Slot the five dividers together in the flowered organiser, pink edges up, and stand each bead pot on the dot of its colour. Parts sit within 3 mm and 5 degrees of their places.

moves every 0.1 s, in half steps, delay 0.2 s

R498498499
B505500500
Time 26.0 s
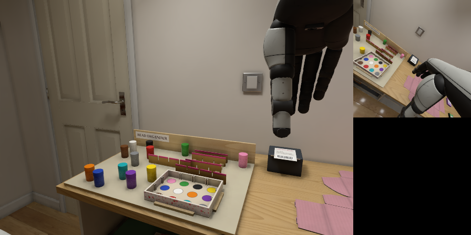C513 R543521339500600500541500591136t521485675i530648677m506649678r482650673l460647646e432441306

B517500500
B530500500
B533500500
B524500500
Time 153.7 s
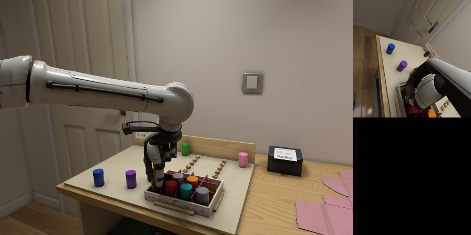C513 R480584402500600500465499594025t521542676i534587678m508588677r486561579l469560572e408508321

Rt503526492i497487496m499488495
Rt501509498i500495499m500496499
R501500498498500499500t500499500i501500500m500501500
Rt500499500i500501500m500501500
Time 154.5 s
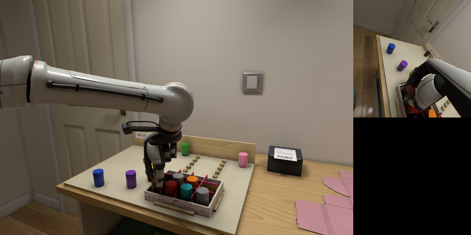C513 R480584402500600500465500594030t520539677i535590678m509591678r486561579l469560572e408508321

Rr500497508l501497507
Rt501497500r500498505l501498504
Rt501498500r500498509l501498507
R500494500t501495500i500503499m500504500r500499507l501499506
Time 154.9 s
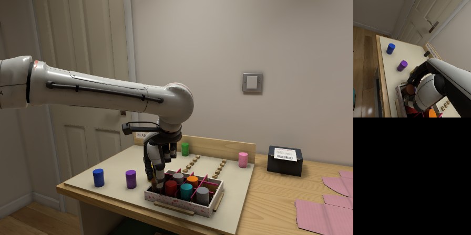C513 R480584402500600500465500594041t521534676i534597678m509596678r486558586l469557578e408508321

R498476499t501496500r500499506l501499506
R491460501500498500500t500499500i500503500
R464464511500490500500t499502500
R437476522500482500500
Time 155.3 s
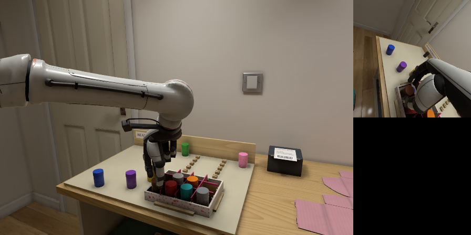C513 R479580402500600500464499593048t522530676i534599678m509600678r486557593l470555584e407508321

R415488532500476500500
R408496533500474500500
R403500534499474502500
R403498534501474503500
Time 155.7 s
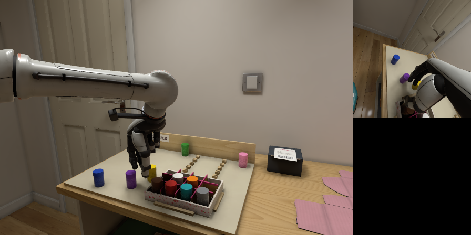C513 R463577408501600500450500586047t521532676i534600678m509600678r486557594l470555585e403507318

R401500533501472503500
R404500532501472503500
R408498533501474503500
R415500532501476503500
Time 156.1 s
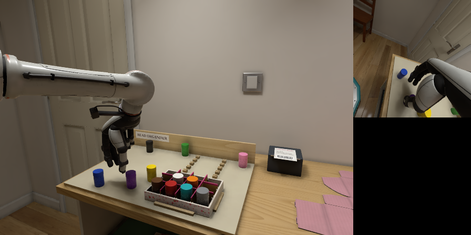C513 R442577415501600500433501574046t521533676i534600678m509600678r486557594l470555585e400508316

R435506522501482503500
R459510513501490503500
R483506507501496503500
hold
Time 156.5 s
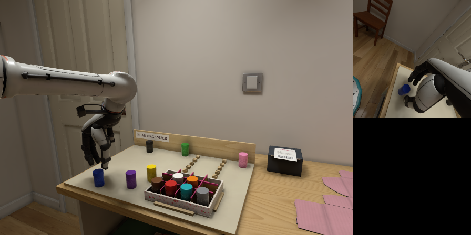C513 R427578420501600500423501564046t521533676i534600678m509600678r486557594l470555585e401508316

hold
hold
hold
hold
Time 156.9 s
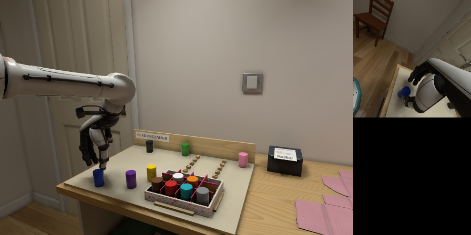C513 R426578421500600500423500564046t521533676i534600678m509600678r486557594l470555585e401507316

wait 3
R498500499
hold
R500500500
hold
hold
R501502498i500499500
R501514498t500504500i500495500m500495500
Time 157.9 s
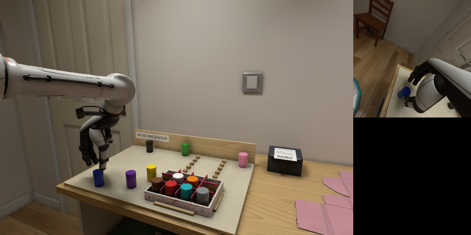C513 R426578421500600500423500564046t521533676i534600678m509600678r486557594l470555585e401507316

R501528498i500495500
R501530498t500504500i500495500m500495500
R501526498t500503500i500495500m500495500
R501514498t500503500i500495500m500495500
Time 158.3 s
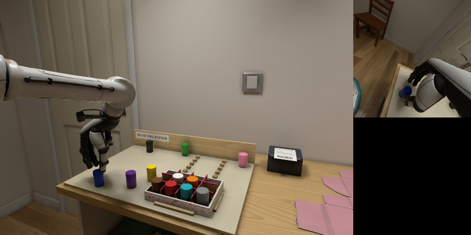C513 R426583421500600500423500564038t521536676i534596678m509596678r486557594l470555585e401507316

Rt500503500i500495500m500495500
Rt500504500i500495500m500495500
R500500500t500500501i500494500m500495500
Rt500505499i499497499m500498499
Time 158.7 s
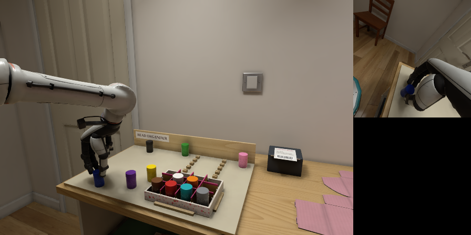C513 R426585421500600500423500564030t521539676i534590678m509590678r486557594l470555585e401507317

Rt502519495i498492497m500493497r500501497l500501497
Rt503532489i498488495m499488494r500500496l501500496
Rt503535488i498484494m499485493r500500496l501501496
Ri497482494m499483493r500500496l501501496
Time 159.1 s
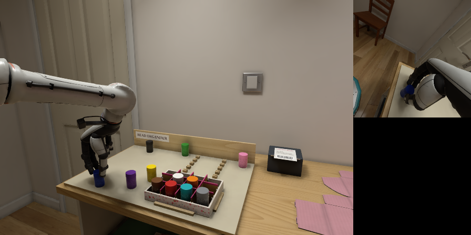C513 R426585421500600500423500564026t522540676i534588678m509588678r486558592l470556583e401507317

R501498498r500500496
Rr500501496l501501497
R501494498r500501496l500501497
R504470499
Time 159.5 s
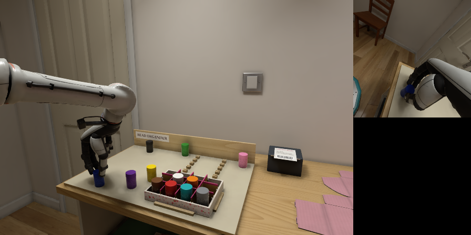C513 R426585421500600500423500564025t521541676i534587678m508588678r486557587l470557578e401507317

R513444498502502501500i497483494r499501496l500501497
R536428494502508501500
R563426490500516500500t503534488r499501497l500501497
R587442488498522499500
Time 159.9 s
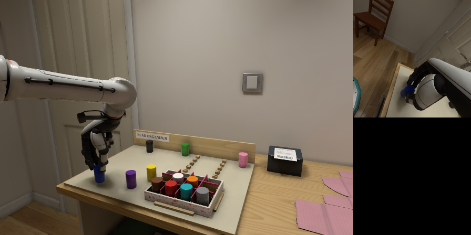C513 R428577421500600501424499565025t521541676i534587678m508588678r486559582l470558574e401507316

R603464485498526499500r500502499
R612484484499528502500
R612496484500528500500
R609500485499528497500
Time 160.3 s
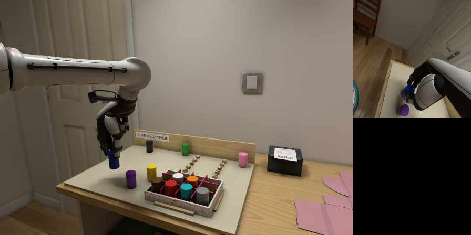C513 R448566418499600501436499577025t521542676i534587678m508588678r486560580l469559572e404508320

R609502485499528497500
R612506484499528497500
R602516487499526497500
R574534490499520497500
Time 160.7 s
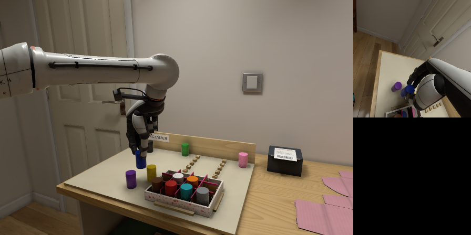C513 R472566415499600501454499589025t521542676i534587678m508588678r486560580l469559572e412508325

R541554493501512498500
R514562496
R503560499
R498546499
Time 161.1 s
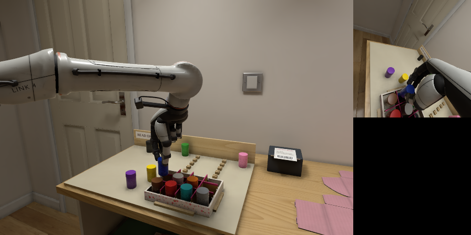C513 R485575413498600501465499594025t521542676i534587678m508588678r486560580l469559572e417509327

R498532499
R498516499
hold
hold
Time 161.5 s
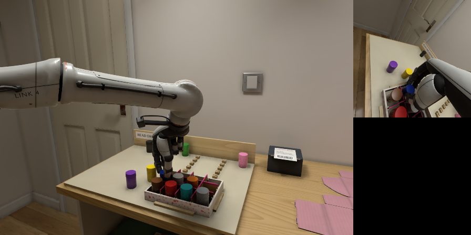C513 R486584413499600501465499594025t521542676i534587678m508588678r486560580l469559572e417509327

hold
hold
hold
hold
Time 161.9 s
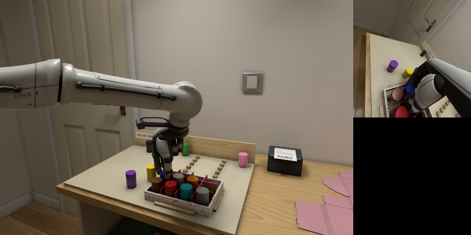C513 R486584413500600501465499594025t521542676i534587678m508588678r486560580l469559572e417509327

hold
hold
hold
hold
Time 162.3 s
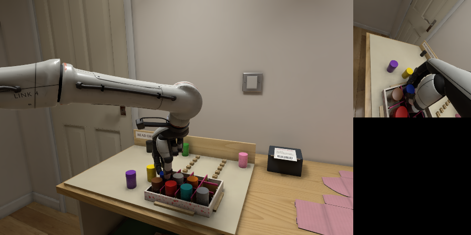C513 R486584413500600501465499594025t521542676i534587678m508588678r486560580l469559572e416509327

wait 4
Rt503532489i498484494m500484493r499501499
R500502500498500499500t501516496i499492498m500492497
R498502499t500499500i499500500m499500500r500499500
Ri499501500m499501500r501499500
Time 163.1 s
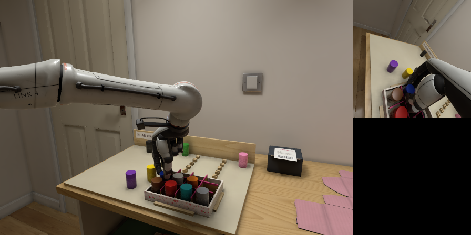C513 R486584413500600501465499594025t521542676i534587678m509588678r486561580l469559572e417509327

R499502497502500501500t500499500i500502500m500502500
Rt500499500i500502500m500502500
R501502498t500497500i500503500m500503500
Rt500495500i500507500m500507500r499500504l500500504
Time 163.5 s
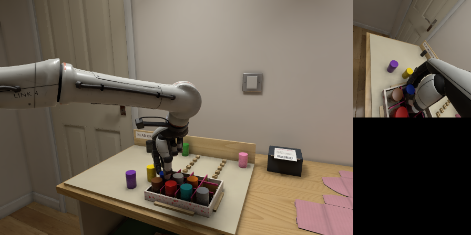C513 R485584413500600501465499594029t521539676i534589678m508590678r486560580l469559572e416509327

Rt500494500m501505500r499498505l500498505
Rr500498510l501497508
R501498498t501494501i500503500m500503500l500499505
R499482497t501493501i500504500m500505500r500499506l500501504
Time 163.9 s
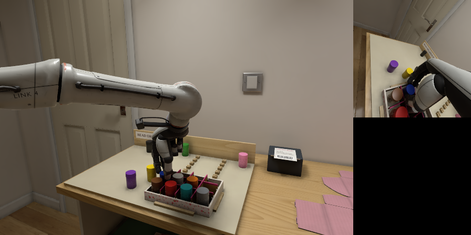C513 R485584413500600501465499594040t521535676i534596678m509596678r486559584l469558576e416509327

R494464500t501494501m500504500l501500502
R473460503t500501500m500501500r500500503l501500502
R447472507r500500502
R425484510t500504500l500499502
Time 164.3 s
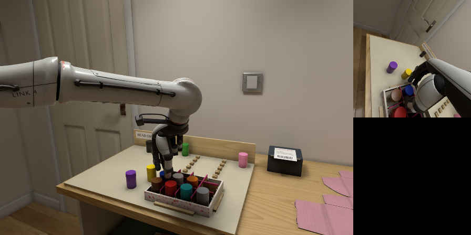C513 R484580413500600501465499594051t522528677i534600678m509601678r486557592l469557582e414509326

R415494513
R411498513
R419500512500500500500
R440504507l501500501
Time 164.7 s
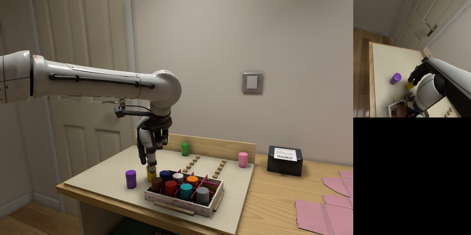C513 R468577416500600500465500594047t522532677i534600678m509600678r486557594l469556584e404508319

R460508505
R480506502
hold
hold
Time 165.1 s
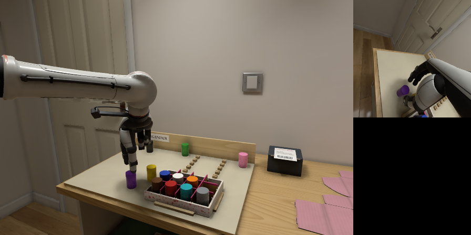C513 R456578418501600500465500594046t522533677i534600678m509600678r486557594l470556585e399508315

hold
hold
hold
hold
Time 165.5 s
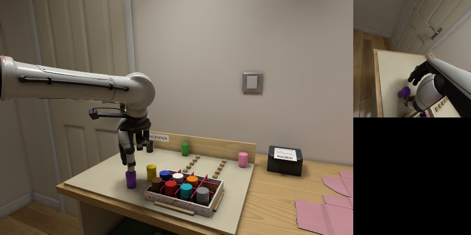C513 R456578417500600500465500594046t522533677i534600678m509600678r486557594l470556585e399508315

R500514500t499506500i500495500m500495500
R500530500
R500534500t500506500i500494500m500495500
R500526500t500506500i500494500m500495500
R501516498t500506500i500494500m500495500
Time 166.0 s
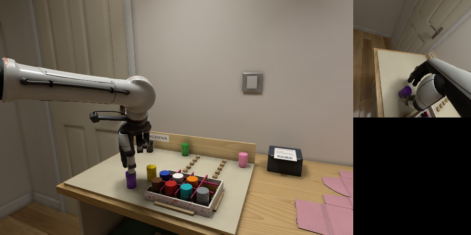C513 R456583418500600500465500594037t521538677i534596678m509596678r486557594l470556585e400508316

Rt500505500i500494500m500495500
Rt500502499i500498500m500499500
R500500500498500499500t501514496i499493498m500495498r500500498l500500498
Rt503528491i498488496m500489495r500500496l500500496
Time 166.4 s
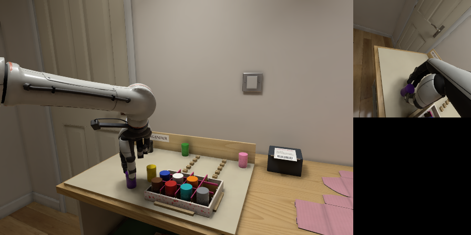C513 R456585418500600500465500594028t521541678i534591679m509591678r486557594l470556585e400508316

R501500498500500500500t504536487i497483494m499484493r500500496l501500496
Rr500500496l501501496
Ri497482494r500500496l501501496
R500498500r500500496
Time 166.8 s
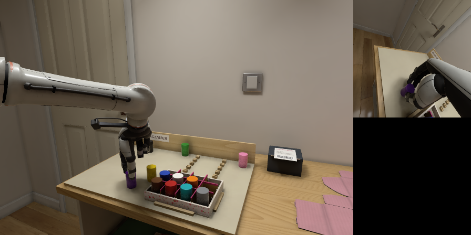C513 R456586417500600500465500594025t521544676i534590678m508590678r486557590l470556581e400508316

Rr500501496l500501497
R500494500r500501496l500501497
R500474500
R499450497r499501497l500501497
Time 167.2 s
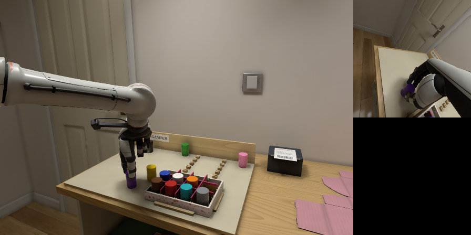C513 R456585418500600500465500594025t521544676i534590678m508590677r486557585l470558576e400508316

R501430496500502500500
R510426495500506500500r499502498l500501498
R534440489500524500500
R560458481500542500500
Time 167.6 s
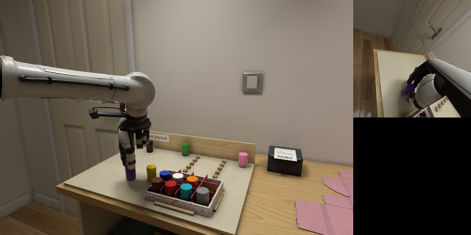C513 R456574417500600500466500594025t521544676i534590678m508590678r486558581l469559573e399508315

R574478475500554500500i497481494r500502499
R582492472500558500500
R584500472500560500500
R584500472501560498500
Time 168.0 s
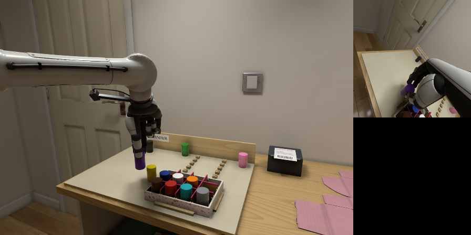C513 R469566413499600500498500600025t521544676i534590678m508590678r486560580l469559572e397508313

R581500473499558496500
R580500471499558496500
R582500472499560497500
R584500472499560497500
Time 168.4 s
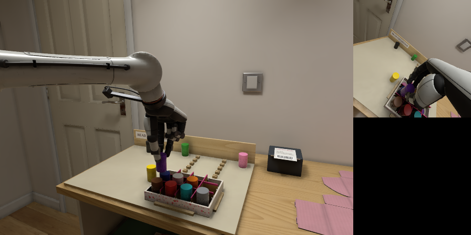C513 R488566407499600500542500591025t521544676i534590678m508590678r486561580l469559572e397508314

R583500474499558496500
R581502473499558496500
R579510475499558497500
R572520476497552497500
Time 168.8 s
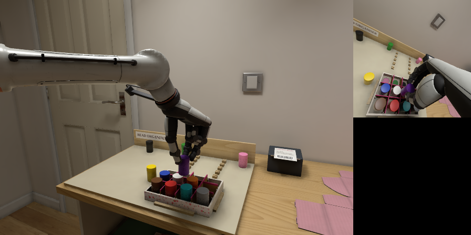C513 R506566401498600501577501564025t521544676i534590678m508590678r486561580l469559572e401507317

R548540485497534497500
R522554493497516497500
R505558498499506497500
R500554500
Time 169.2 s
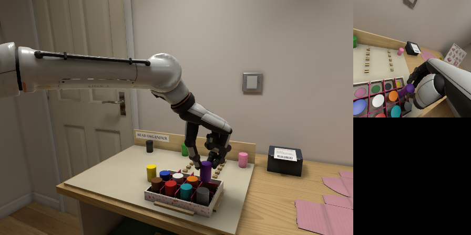C513 R519573397498600501593501536025t521544676i534590678m508590678r486561580l469559572e406508321

R498544499
R498530499
R498514499
hold
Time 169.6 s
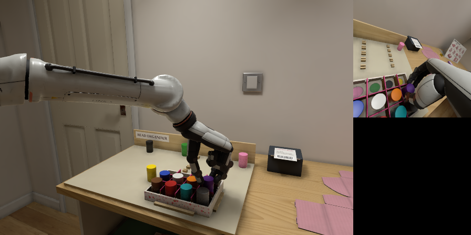C513 R519583397499600500594501535025t521544676i534590678m508590678r486561580l469559572e407508321

hold
hold
hold
R499502497t502517495i498490497m500492497
Rt501500500i500499500m500499500
